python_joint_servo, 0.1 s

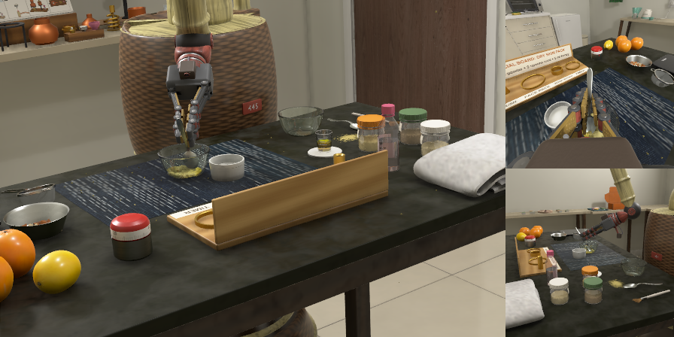R joints 43 34 39 128 2 -82 1, 379 -337 92, 61 -62 -49, -71 -70 0, 7. Torso joints 251. Camera 1656 -1291 540, -71 63 -32, 68 73 -6
arm.servo_j([0.749, 0.596, 0.686, 2.229, 0.043, -1.427, 0.016])
arm.gripper.move(0.007)
torso.move(0.251)

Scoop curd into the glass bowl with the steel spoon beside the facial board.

arm.servo_j([0.857, 0.594, 0.684, 2.221, -0.053, -1.416, -0.023])
arm.gripper.move(0.000)
